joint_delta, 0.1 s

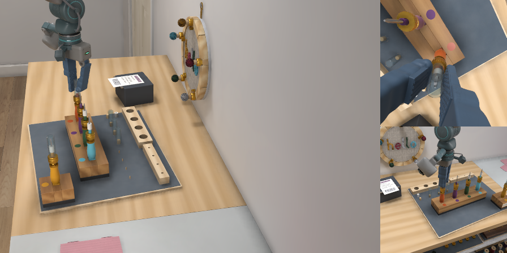R joints -42 35 105 0 39 -12, 434 358 168, 0 0 -100, -81 58 0, 16. Torso joints 249. Base. Camera 625 -999 822, 11 86 -51, 99 -10 4

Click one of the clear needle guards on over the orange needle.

R501492503503503497484 B500500500
